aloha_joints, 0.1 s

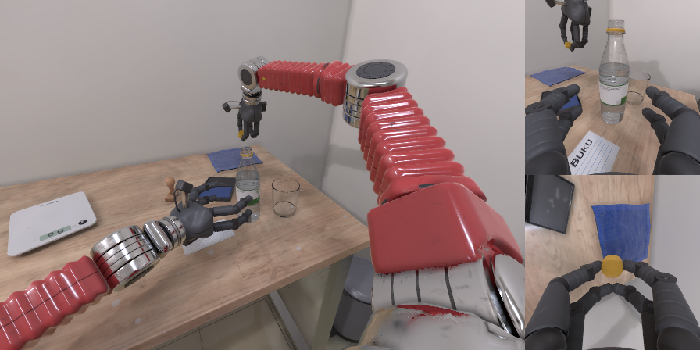R joints -42 124 45 63 -82 68 -148, 651 -617 162, 40 -24 -88, 75 -46 47, 26, tips 18 -21 147, 18 21 147, -18 6 143, -18 -6 143. L joints 82 1 -87 93 -142 14 -53, 451 -340 106, 13 -98 -13, -99 -13 0, 94, tips 18 55 146, 18 -55 147, -18 -55 147, -18 56 147. Torso joints 334. Camera 116 -70 404, 56 -67 -48, -77 -64 0
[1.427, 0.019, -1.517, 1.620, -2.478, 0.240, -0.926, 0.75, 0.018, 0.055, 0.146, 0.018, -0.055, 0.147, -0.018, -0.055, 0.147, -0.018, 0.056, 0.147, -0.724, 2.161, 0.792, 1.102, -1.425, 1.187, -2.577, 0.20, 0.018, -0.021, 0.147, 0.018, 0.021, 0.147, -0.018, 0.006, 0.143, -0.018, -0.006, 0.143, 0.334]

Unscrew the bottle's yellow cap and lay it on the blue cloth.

[1.440, 0.112, -1.503, 1.734, -2.461, 0.263, -0.921, 0.75, 0.018, 0.055, 0.147, 0.018, -0.055, 0.147, -0.018, -0.055, 0.147, -0.018, 0.056, 0.147, -0.865, 2.173, 0.818, 1.002, -1.437, 1.024, -2.603, 0.08, 0.018, -0.008, 0.143, 0.019, 0.003, 0.141, -0.018, 0.002, 0.141, -0.018, -0.002, 0.141, 0.334]
